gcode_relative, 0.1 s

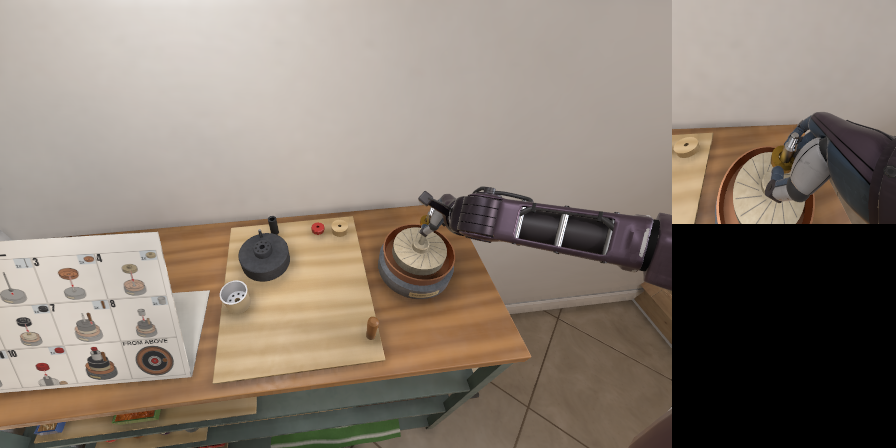R 547 -256 168, 25 34 -90, 81 -59 1, 16, tips 14 18 91, 14 58 92, 5 37 57, -8 35 50, -18 34 45. Base. Camera 129 -13 664, 66 -8 -75, -13 -99 0

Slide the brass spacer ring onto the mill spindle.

G91 G1 X0.2 Y0.4 Z-15.5 A0.0 B0.0 C0.0 S12.4
